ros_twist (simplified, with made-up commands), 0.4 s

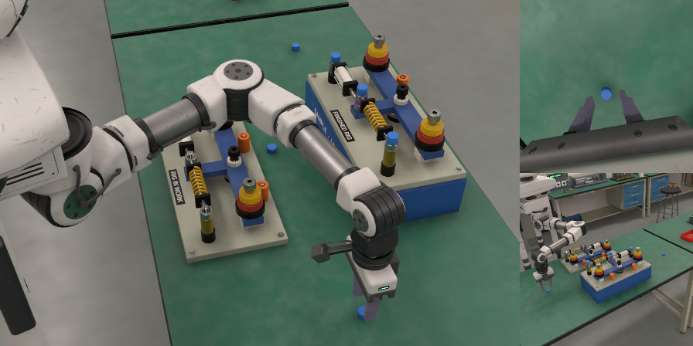R 645 -291 840, 0 0 -100, 25 97 0, 44. Base. Camera 118 -864 1837, 36 65 -67, 87 -49 -1

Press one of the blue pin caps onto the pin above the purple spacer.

twist: {linear: {x: 0.003, y: -0.002, z: -0.048}, angular: {x: 0.00, y: 0.00, z: 0.00}}
gripper: {position: 0.025}
cmd_vel: {linear: {x: 0.000, y: 0.000}, angular: {z: 0.000}}
